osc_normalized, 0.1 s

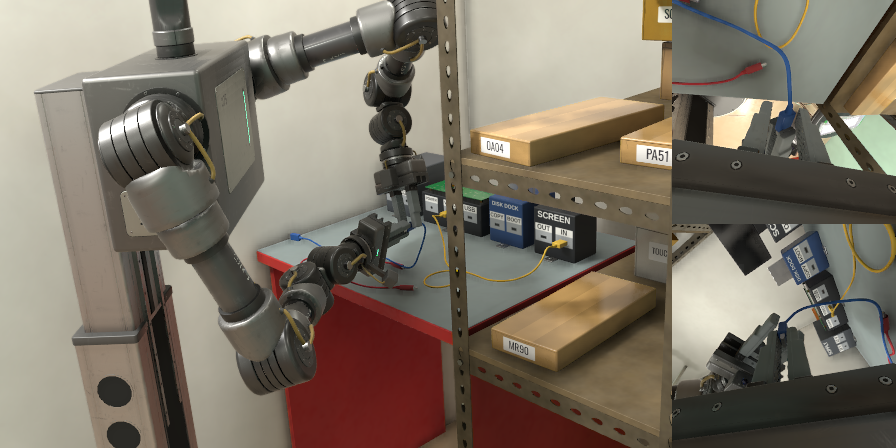R 385 253 140, 61 79 2, -22 19 -96, 9. L 399 278 144, 15 -41 -90, 73 -57 38, 28. Base. Camera 449 -1301 698, -12 94 -32, 99 10 -9

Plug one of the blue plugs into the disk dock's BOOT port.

[0.000, 0.000, 0.000, -0.195, -0.251, -0.004, 1.00, 0.002, -0.002, -0.004, 0.000, 0.000, 0.000, 0.50, 0.000, 0.000, 0.000]
